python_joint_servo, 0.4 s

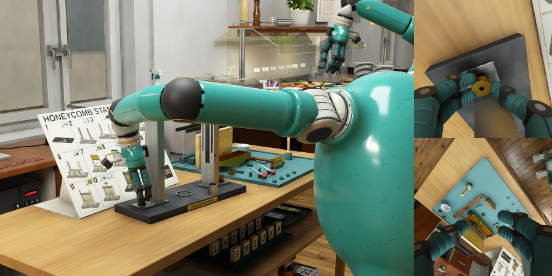R joints 129 94 -80 100 -63 97 62, 428 -320 366, 26 15 -95, -90 40 -18, 38, tips 0 -28 145, 12 27 147, -12 27 147. L joints 61 98 -59 94 -67 73 -8, 421 464 56, 3 -22 -97, 96 -27 9, 17, tips 0 18 146, 12 -17 146, -12 -16 146. Torso joints 469. Base. Camera -744 1211 480, 75 -63 -19, -64 -77 0
right.servo_j([2.243, 1.633, -1.390, 1.741, -1.094, 1.700, 1.082])
right.gripper.move(0.038)
right.move_thumb(0.000, -0.028, 0.145)
right.move_index(0.012, 0.027, 0.147)
right.move_middle(-0.012, 0.027, 0.147)
left.servo_j([1.060, 1.712, -1.034, 1.633, -1.171, 1.277, -0.137])
left.gripper.move(0.017)
left.move_thumb(0.000, 0.018, 0.146)
left.move_index(0.012, -0.017, 0.146)
left.move_middle(-0.012, -0.016, 0.146)
torso.move(0.469)
base.move(0.000, 0.000, 0.000)

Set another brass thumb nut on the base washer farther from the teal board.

right.servo_j([2.242, 1.632, -1.390, 1.740, -1.094, 1.699, 1.081])
right.move_middle(-0.012, 0.028, 0.147)
left.servo_j([1.064, 1.711, -1.043, 1.626, -1.163, 1.274, -0.505])
left.gripper.move(0.026)
left.move_thumb(0.000, 0.021, 0.145)
left.move_index(0.012, -0.022, 0.146)
left.move_middle(-0.012, -0.021, 0.146)
